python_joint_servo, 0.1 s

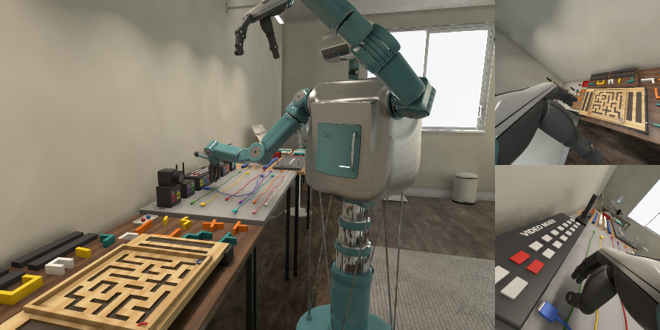R joints 36 21 68 66 -55 -76 80, 249 -745 47, 11 -18 -98, -81 -59 2, 28, tips 13 26 121, 21 68 126, 5 69 128. L joints 116 11 -55 62 60 -109 42, 559 99 574, 0 0 -100, -100 0 0, 96, tips 15 12 123, 21 -106 124, 4 -106 125. Torso joints 355. Base. Camera 1066 794 436, -55 -81 -18, -83 56 0
right.servo_j([0.624, 0.373, 1.184, 1.155, -0.956, -1.320, 1.390])
right.gripper.move(0.028)
right.move_thumb(0.013, 0.026, 0.121)
right.move_index(0.021, 0.068, 0.126)
right.move_middle(0.005, 0.069, 0.128)
left.servo_j([2.028, 0.189, -0.964, 1.090, 1.049, -1.901, 0.728])
left.gripper.move(0.096)
left.move_thumb(0.015, 0.012, 0.123)
left.move_index(0.021, -0.106, 0.124)
left.move_middle(0.004, -0.106, 0.125)
torso.move(0.355)
base.move(0.000, 0.000, 0.000)

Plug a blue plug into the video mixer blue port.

right.servo_j([0.641, 0.340, 1.177, 1.182, -0.972, -1.366, 1.393])
right.gripper.move(0.029)
right.move_thumb(0.015, 0.024, 0.123)
